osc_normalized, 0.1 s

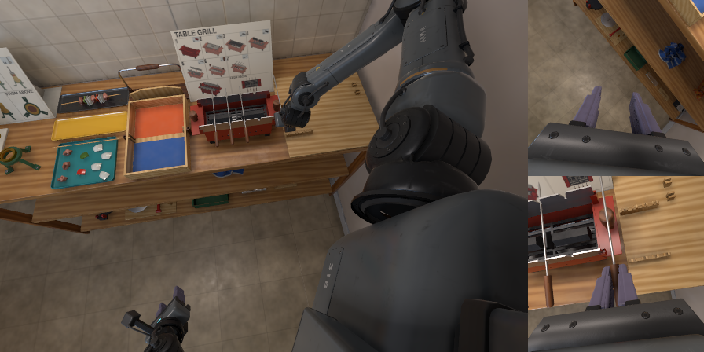R 294 -560 191, 26 -43 -87, -86 -51 -1, 13. L 388 125 211, 43 -25 -87, -35 -93 9, 46. Base. Head -69 69. Camera 180 -52 933, 13 -34 -93, -93 -36 0

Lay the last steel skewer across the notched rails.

[0.116, 0.061, 0.012, 0.000, 0.000, 0.000, 1.00, 0.000, 0.000, 0.000, 0.000, 0.000, 0.000, 0.02, 0.000, 0.000, 0.000, 0.000, 0.000]
